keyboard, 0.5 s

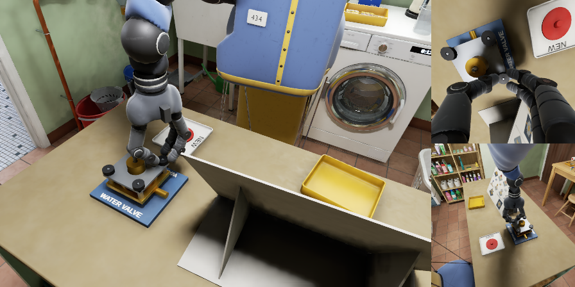R -109 455 474, 0 100 0, 78 -1 63, 14, tips 0 -19 176, 15 17 177, -15 18 177. Camera 552, 2 66 75, 100 -3 0

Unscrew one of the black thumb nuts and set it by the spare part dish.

> d2 s1 k1 q53 x3 middle 0 -1 0
